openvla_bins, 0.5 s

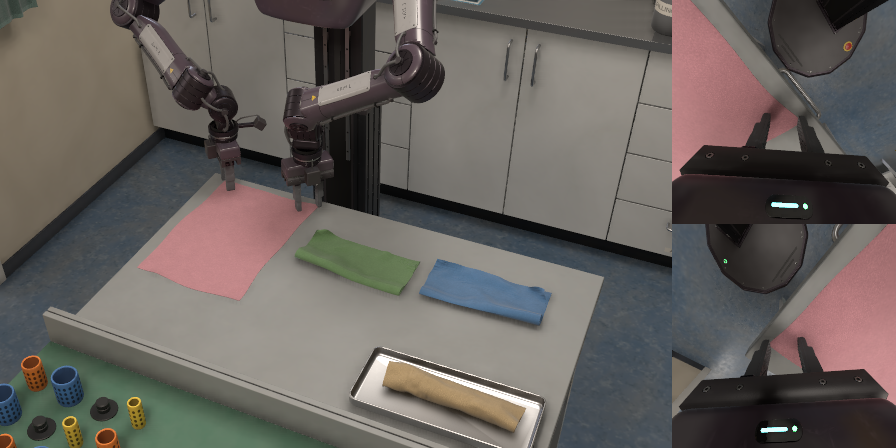R -260 -105 2099, 0 80 59, 34 56 -76, 38. L -64 -49 2023, 0 80 60, 94 -21 28, 38. Base. Camera 2069, -1 -78 -62

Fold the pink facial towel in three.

128 129 127 129 128 128 65 127 128 127 128 128 129 66 128 128 128
